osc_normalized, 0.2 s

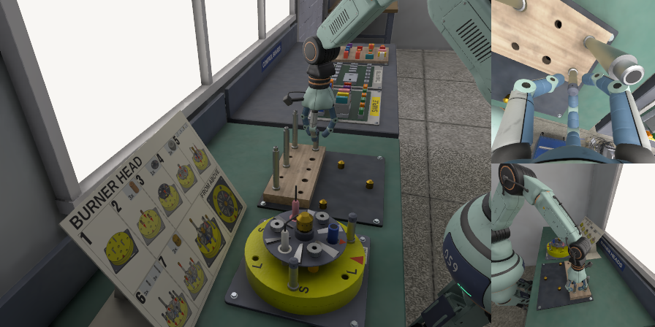R 263 -460 940, 0 0 -100, -46 -89 0, 33, tips 0 -24 146, 21 12 147, -21 13 147. Base. Camera 542 529 1448, -5 -86 -51, -99 9 -5

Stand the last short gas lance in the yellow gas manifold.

[0.000, 0.000, 0.000, 0.000, 0.000, 0.000, 0.82, 0.000, 0.037, -0.012, -0.062, -0.037, -0.025, 0.056, -0.037, -0.025, 0.000, 0.000, 0.000]
